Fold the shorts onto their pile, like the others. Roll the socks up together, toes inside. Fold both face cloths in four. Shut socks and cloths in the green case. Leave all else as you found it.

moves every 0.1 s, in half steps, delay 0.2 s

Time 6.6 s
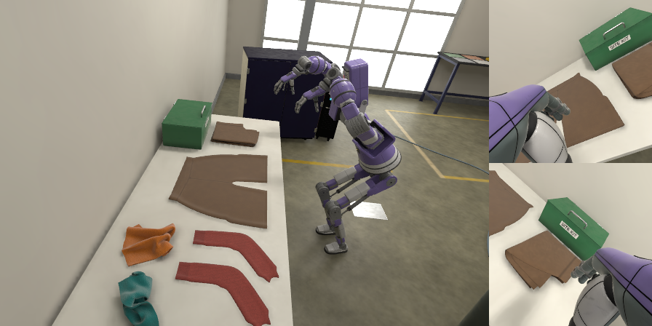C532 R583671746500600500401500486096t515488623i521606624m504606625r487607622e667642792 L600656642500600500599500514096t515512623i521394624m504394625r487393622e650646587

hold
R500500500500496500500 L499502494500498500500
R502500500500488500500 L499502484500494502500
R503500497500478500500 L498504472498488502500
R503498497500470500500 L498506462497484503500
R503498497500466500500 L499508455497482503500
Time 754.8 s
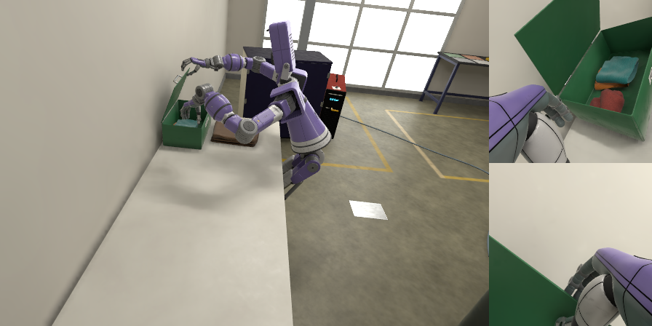C532 R420653752430568478435427480031t515524624i521570625m504569625r488570622e538644796 L446682639500600500576500435075t515498624i521408625m504408626r488408621e518665584

R514504497
R510504498
hold
R502500500t500502500
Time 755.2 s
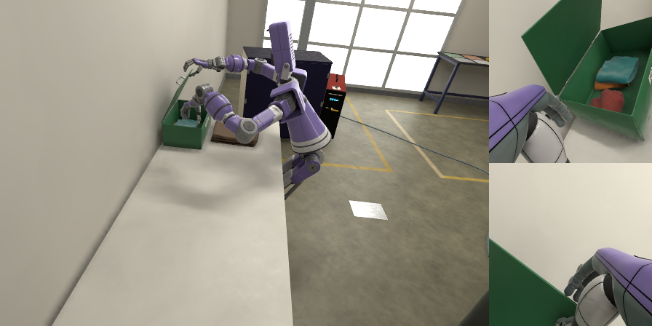C532 R423654752430568478435427480032t515523625i521570625m504569625r488570622e540646798 L446682639500600500576500435075t515498624i521408625m504408626r488408621e518665584

hold
R500500500
Rt500503499
R506502499
R512504499
R518506500
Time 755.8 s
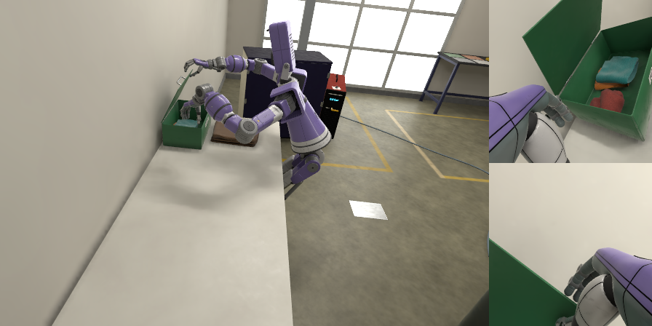C532 R423654752430568478435427480031t515524624i521570625m504569625r488570622e540646798 L446682639500600500576500435075t515498624i521408625m504408626r488408621e518665584

R522508499
R526512499
R528514498
R528514498
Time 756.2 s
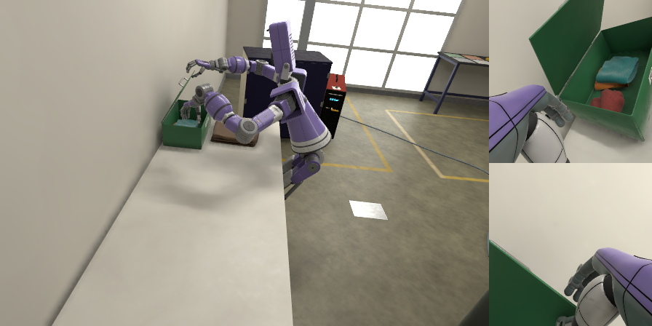C532 R428655752430568478435427480030t515525624i521570625m504569625r488570622e543648800 L446682639500600500576500435075t515498624i521408625m504408626r488408621e518665584

R528516498
R528518498
R528518498
R528518498t499501500
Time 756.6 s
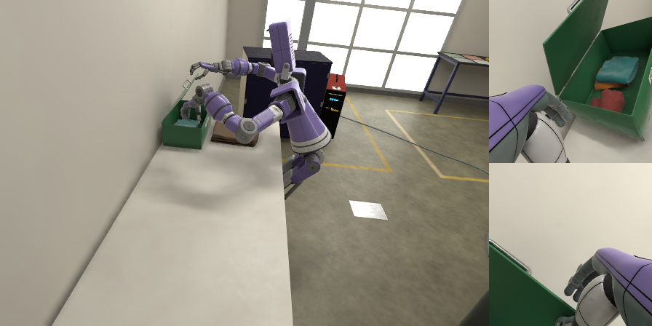C532 R434659751430568478435427480030t515525624i521570625m504569625r488570622e547652803 L446682639500600500576500435075t515498624i521408625m504408626r488408621e518665584

R526520499
R524522499
R524522499t500502500
R524522499
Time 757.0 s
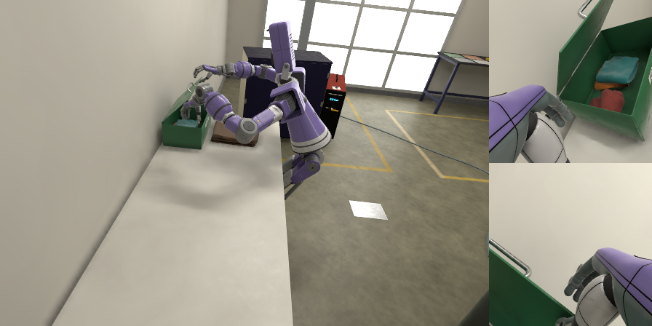C532 R439663751430568478435427480031t515523624i521570625m504569625r488570622e552657805 L446682639500600500576500435075t515498624i521408625m504408626r488408621e518665584

R524524499t500503500
R524526499
R522526499t500504499
R520526498
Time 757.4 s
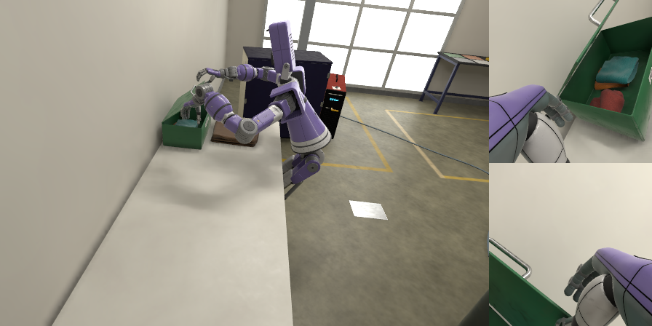C532 R444668751430568478435427480032t515523625i521570625m504569625r488570622e556660807 L446682639500600500576500435075t515498624i521408625m504408626r488408621e518665584

R520526498t500504499
R518528500t500504499
R518528498
R516528499
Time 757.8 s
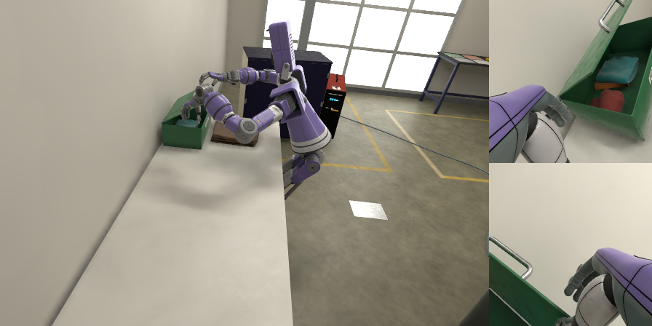C532 R449673751430568478435427480031t515524624i521570625m504569625r488570622e560664808 L446682639500600500576500435075t515498624i521408625m504408626r488408621e518665584

R514526499
R512522499t500504500
R510518500
R508514500
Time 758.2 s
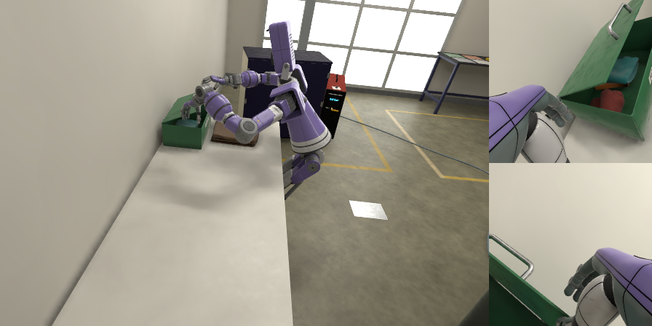C532 R452679751430568478435427480030t515524624i521570625m504569625r488570622e563668808 L446682639500600500576500435075t515498624i521408625m504408626r488408621e518665584

R504510499
R502504500
hold
Rt499502499
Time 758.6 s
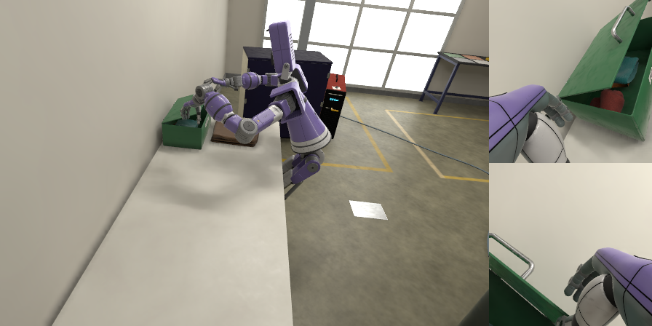C532 R453682751430568478435427480030t515525625i521570625m504569625r488570622e565670808 L446682639500600500576500435075t515498624i521408625m504408626r488408621e518665584

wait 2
R502506500e500496502
R502512500
R506516499 L500500500
R508520498
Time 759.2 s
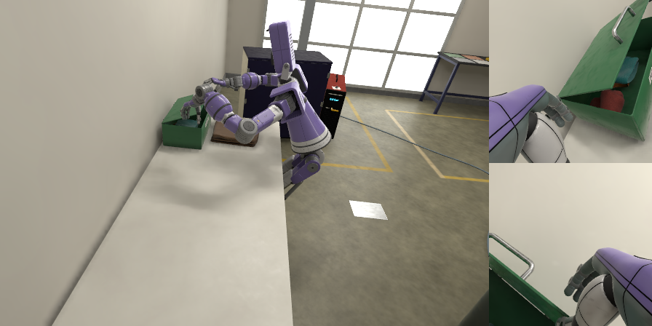C532 R453683750430568478435427480030t515524624i521570625m504569625r488570622e565670808 L446682639500600500576500435075t515498624i521408625m504408626r488408621e518665584

R508524500t500503499
R508524500
R506524501
R506524499
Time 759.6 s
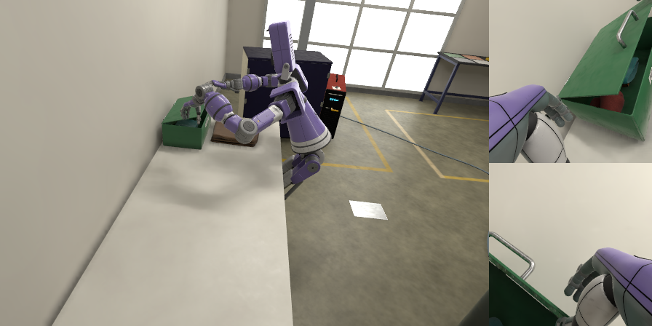C532 R455687750430568478435427480030t515524624i521570625m504569625r488570622e566673808 L446682639500600500576500435075t515498624i521408625m504408626r488408621e518666584

R506522499t500502500
R506520501
R504518501
R502516500
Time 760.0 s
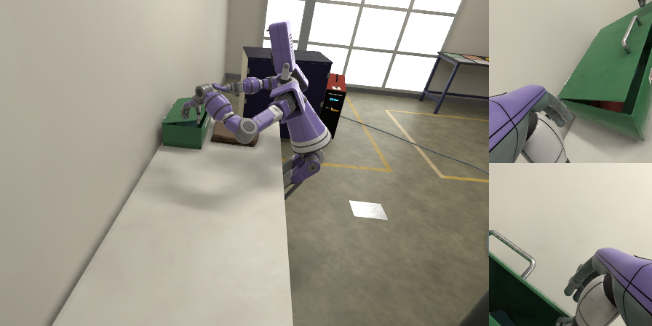C532 R456692750430568478435427480030t515525624i521570625m504569625r488570622e568676807 L446682639500600500576500435075t515498624i521408625m504408626r488408621e518666584

R502514500
R502514500
R502512500t500503500
R502514500
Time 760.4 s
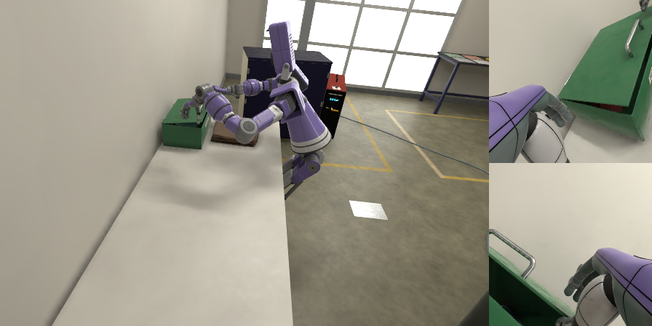C532 R457695750430568478435427480031t515524624i521570625m504569625r488570622e569679806 L446682639500600500576500435075t515498624i521408625m504408626r488408621e518666584

R504514499
R504512499
R504510499
R504508501
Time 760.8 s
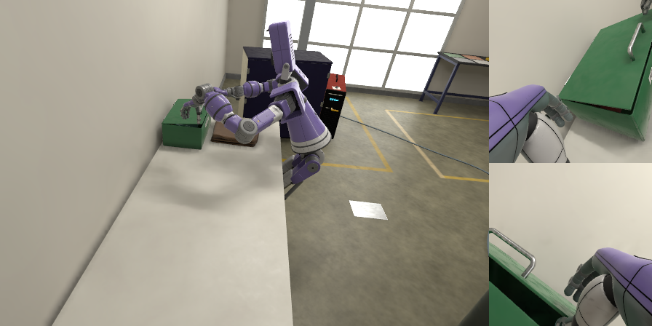C532 R457698750430568478435427480031t515524625i521570625m504569625r488570622e570681805 L446682639500600500576500435075t515498624i521408625m504408626r488408621e518666584

R504508501
R504506499
R502504500
hold
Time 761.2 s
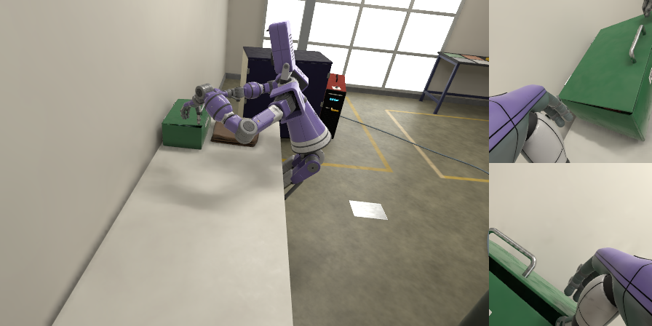C532 R458700750430568478435427480029t515525625i521570625m504569625r488570622e571683805 L446682639500600500576500435075t515498624i521408625m504408626r488408621e518666584

R500502500t501500500
Rt501499500
hold
R502502500t501498500
R502504500t501497500
R504504499
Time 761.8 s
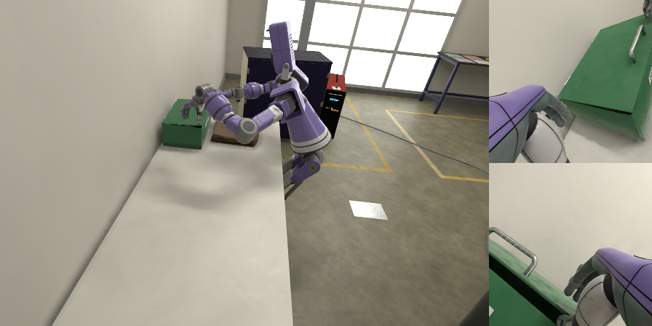C532 R458701750430568478435427480027t515527624i521570625m504569625r488570622e571683805 L446682639500600500576500435075t515498624i521408625m504408626r488408621e518666584

R504504499t501495501
R502504500t501494501
R502506500t501493501
R502508500t501491502
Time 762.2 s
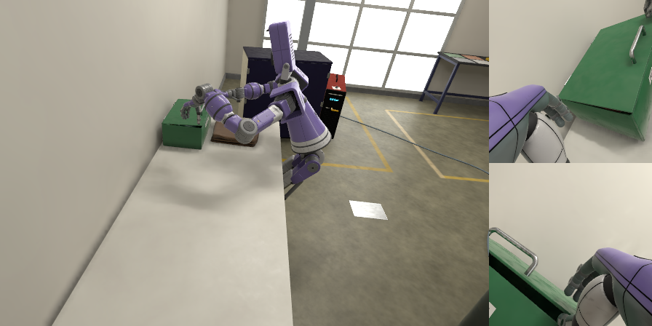C532 R459701750430568478435427480026t515529623i521570625m504569625r488570622e572683805 L446682639500600500576500435075t515498624i521408625m504408626r488408621e518666584

R502508500t501490502
R502510500t501489502
R500512500t501487502
R500514498t501486502
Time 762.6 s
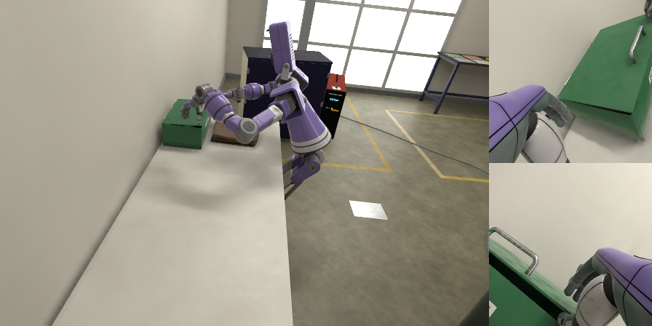C532 R459702750430568478435427480024t515530623i521570625m504569625r488570622e572684805 L446682639500600500576500435075t515498624i521408625m504408626r488408621e518666584

R500514498t501484503
R500516498t501482503
R500518498t501480503
R498518498t501479503
R498520498t501476503
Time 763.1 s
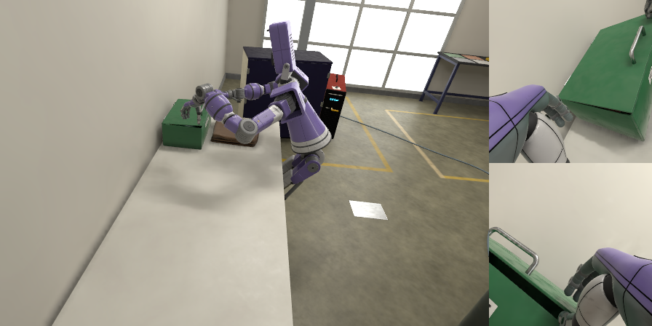C532 R459702750430568478435426480023t515532623i521570625m504569625r488570622e572684805 L446682639500600500576500435075t515498624i521408625m504408626r488408621e518666584

R498522498t501475503
R498524498t501473503
R498524498t501471503
R498526498t501469503
Rt501467502
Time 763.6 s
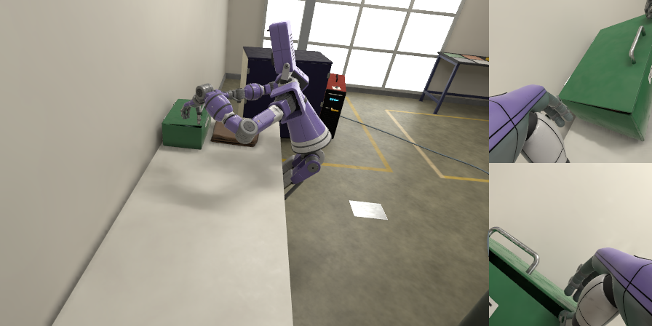C532 R459702750429568478436426479022t515533623i521570625m504569625r488570622e573685804 L447682639500600500576500435075t515498624i521408625m504408626r488408621e518666584

Rt501465502
Rt502463502
Rt502461502
Rt502460501
R497522497t502459500
R498518498t502458500
R498512498
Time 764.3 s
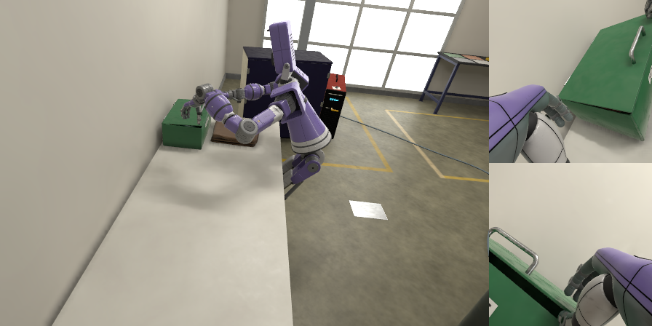C532 R459702751429567478436426479023t515532623i521570625m504569625r488570622e573685804 L447682639500600500576500435075t515498624i521408625m504408626r488408621e518666584

R500508498t502461500
R502508498t502463499
R502508500t502467499
R504508499
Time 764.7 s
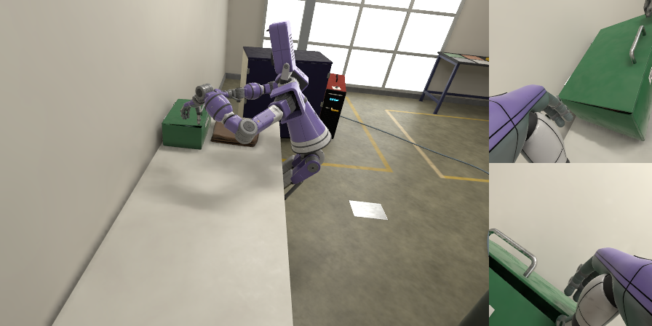C532 R459701750429567478436426480029t515526624i521570625m504569625r488570622e572684805 L446682639500600500576500435075t515498624i521408625m504408626r488408621e518666584

R502510502t502474499
R500498500t499514500
Rt498527501
R504500499t498524500
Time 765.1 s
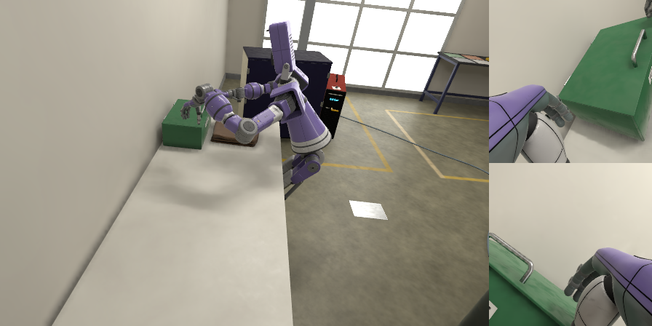C532 R459701750430568478435427480059t518495624i521570625m504570625r488570622e572683805 L446682639500600500576500435075t515498624i521408625m504408626r488408621e518666584

Rt499513499
R500502500t499507499
Rt499506499
Rt499506499
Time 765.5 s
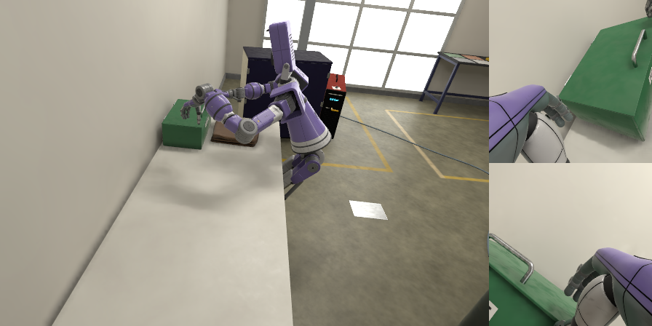C532 R460701750430568478435427480035t516520625i521570625m504570625r488570622e573683805 L446682639500600500576500435075t515498624i521408625m504408626r488408621e518666584

Rt499507499
R500500500 Lt500502500i500498500m500498500r500498500
R508498498t499507499 L509498494500498502500t500508500i500492500m500492500r500492500
R518496498t499507499 L520496488503496503500t500513499i500488500m500487500r500487500
R529494500t499505499 L531492481505492505500t500511499i500490500m500488500r500491500
R535490501502500498500t500499500e526476515 L538490478506490507500i500495499r500494500
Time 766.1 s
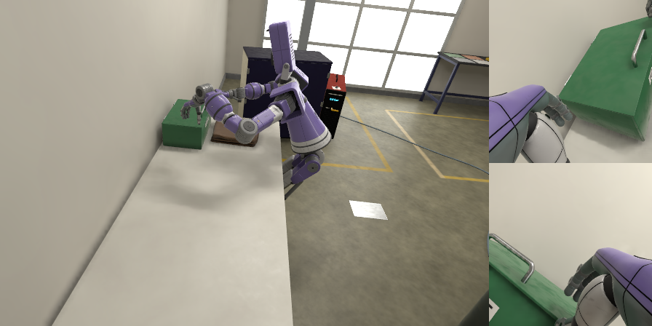C532 R461701750430568478435427480030t515524624i521570625m504570625r488570622e573683805 L447681638500600500576500435081t515501624i521405625m504405626r488405622e518665583

R538482504501502494500t500497501e523460520 L544490474506490509500r500497500
R534476507503504493500t500496501e521454520 L540492475508488510500
R522484506501502496500 L525496484
R509494502 L511498494
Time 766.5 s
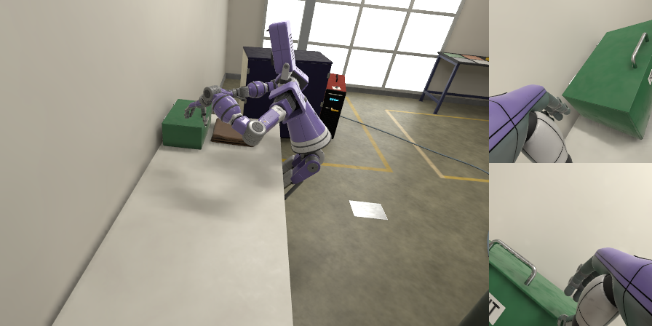C532 R468698751432570479433429480029t515526624i521570625m504570625r488570622e579676809 L455679633493600504581508441096t515512623i522394624m504393626r487393622e533660572

R500502500500500498500
hold
hold
R513484503502500498500t501497500i500502500m500502500r500503500 L514498489503494505500
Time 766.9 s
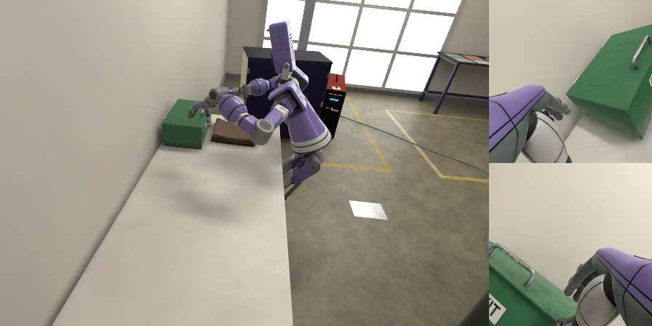C532 R470697751433571480432430480030t514525624i521570625m504570625r488570622e580675810 L457679632491599506582511443096t515512623i522394624m504393626r487393622e535658571

R524470507501502494500t501491500i500508500m500508500r500508500 L530494479506488509500
R532462507502504491500t500487500i500513500m500513500r500512500 L542492475506486511500
R533464509502506491500t500484500i500516500m500516500r500516500 L542492475506488511500
R531466512502506489500t500483500i500517500m500517500r500517500 L541494473506488511500e588406490
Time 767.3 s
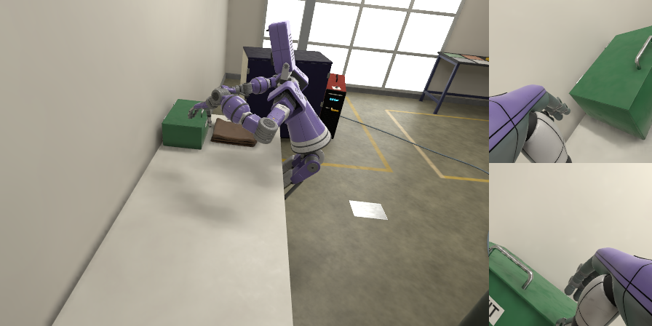C532 R473694752434573481430431480037t515521624i521573625m504573625r488573622e581671811 L460678630488599507584514447096t515512623i522394624m504393626r487393622e542653568

R531468512501508487500t500482500i500515500m500517500r500518500 L543492472506486511500e587420498
R529470512503508487500t500482499i500513500m500517500r500517500 L544492474506486511500e581434505
R530470514503508487500t500488498i500509499m500512500r500512499 L543494472506486511500
R528470517503508487500i500507499 L541494473506488511500
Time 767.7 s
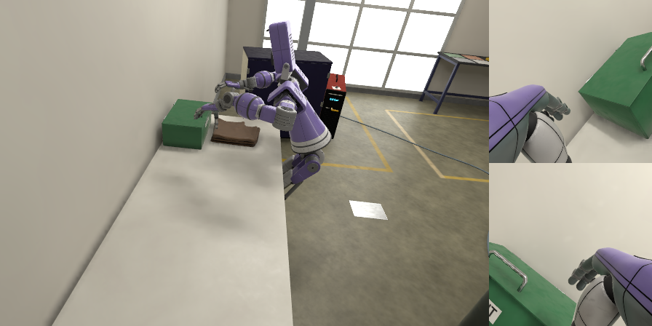C532 R479687754439578485424437483080t515500625i521594626m504594625r487595622e586662813 L468677625479597510587523456096t515512623i522394624m504393626r487393622e560635565

R527470519503508487500 L542494475504488509500
R524474515502508489500 L540494477504488509500
R521478514502506489500 L535496480504490507500
R517484511500504492500 L525498484503492505500
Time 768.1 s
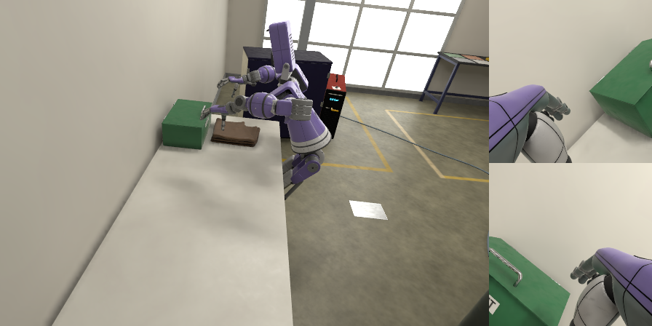C532 R486681758446583491418445486096t515488623i521604625m504606625r487607621e590655814 L477675619470595511588532466096t515512623i522394624m504393626r487393622e576624568

R510488508501504496500 L516500490503494503500
R505494505 L509500494
hold
hold
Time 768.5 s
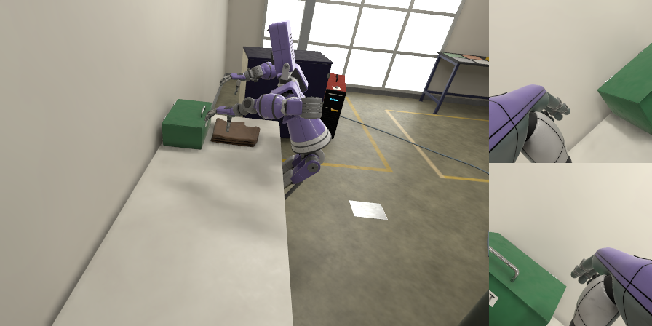C532 R489677760450586493414450489096t515488623i521606624m504606625r487607621e593651814 L483674616464593512588538472096t515512623i522394624m504393626r487393622e586623570

hold
hold
hold
hold
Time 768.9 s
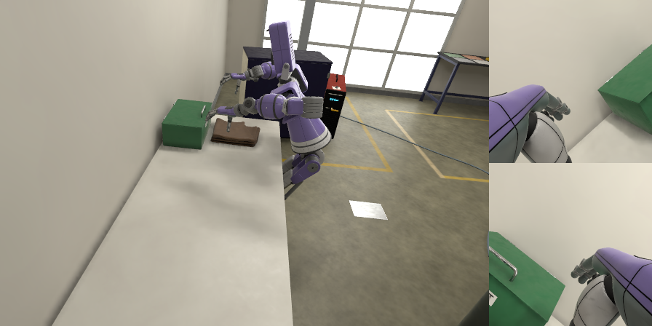C532 R490677761450586494414450489096t515488623i521606624m504606625r487607621e594651814 L483674616464593512588538472096t515512623i522394624m504393626r487393622e586623570

hold
hold
hold
hold
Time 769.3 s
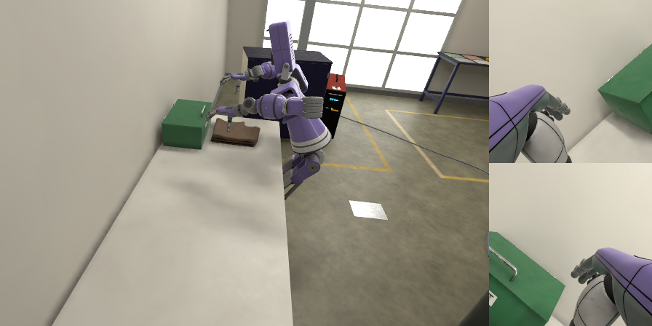C532 R490677761450586494414450489096t515488623i521606624m504606625r487607621e594651814 L483674616464593512588537472096t515512623i522394624m504393626r487393622e586623570

hold
